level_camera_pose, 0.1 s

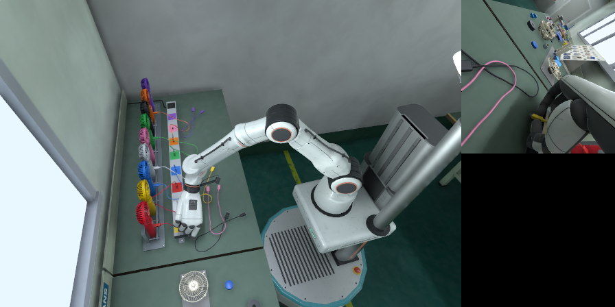R -196 1129 512, -35 93 -11, 19 -4 -98, 1, tips 26 50 154, 26 82 156, 10 62 93, -14 59 83, -31 58 75. Base. Camera 1137, -1 77 64, 100 1 0
R451782378465593489519496402001t500500500i500500500m500500500r500500500l500500500 B500500500

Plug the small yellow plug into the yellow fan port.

R450783378465593489519495402000t498502500i500498499m500500504r500499503l501499503
